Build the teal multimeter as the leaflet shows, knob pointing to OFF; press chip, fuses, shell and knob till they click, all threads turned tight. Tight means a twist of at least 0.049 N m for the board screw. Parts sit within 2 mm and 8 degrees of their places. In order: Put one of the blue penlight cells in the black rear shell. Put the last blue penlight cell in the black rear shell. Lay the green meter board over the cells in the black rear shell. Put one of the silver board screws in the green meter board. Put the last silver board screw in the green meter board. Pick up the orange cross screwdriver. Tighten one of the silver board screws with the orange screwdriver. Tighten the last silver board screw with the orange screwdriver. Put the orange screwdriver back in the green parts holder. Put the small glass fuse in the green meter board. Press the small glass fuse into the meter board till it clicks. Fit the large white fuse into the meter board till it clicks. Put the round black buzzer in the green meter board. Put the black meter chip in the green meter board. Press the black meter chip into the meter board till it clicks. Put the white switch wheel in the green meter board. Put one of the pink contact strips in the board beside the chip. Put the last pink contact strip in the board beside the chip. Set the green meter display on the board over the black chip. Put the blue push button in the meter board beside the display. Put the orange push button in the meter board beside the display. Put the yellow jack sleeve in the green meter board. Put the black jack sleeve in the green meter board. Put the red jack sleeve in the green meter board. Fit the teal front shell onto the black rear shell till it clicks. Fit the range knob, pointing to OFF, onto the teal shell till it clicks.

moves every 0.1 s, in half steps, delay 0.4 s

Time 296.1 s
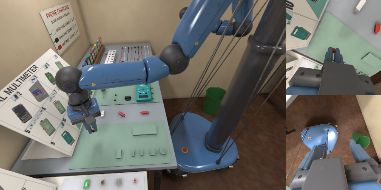C541 R561608490500600501536499593094e629560449 L446614330500600499591501542009e522556353

L543502623
L543500625
L542500625
L541502623
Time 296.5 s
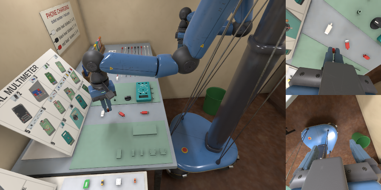C541 R561608490500600501536499593094e629560449 L456614360500600499591500542009e537562364

L543502623
L543500625
L542500625
L541502623
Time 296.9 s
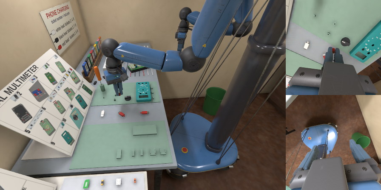C541 R561608490500600501536499593094e629560449 L464614384500600499591500542009e542564369

L541502623
L542500625
L542500625
L542500625
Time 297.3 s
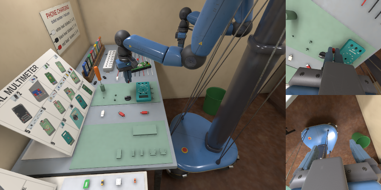C541 R561608490500600501536499593094e629560449 L474614411500600499591500542009e544564374

L542500625
L543500625
L543500623
L540500620
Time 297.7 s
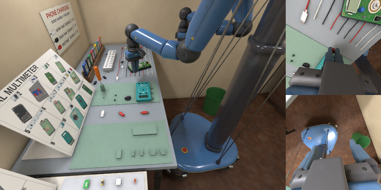C541 R561608490500600501536499593094e629560449 L484614441500600499591500542009e540560388

L534508603
L529516583
L519524555
L511524532
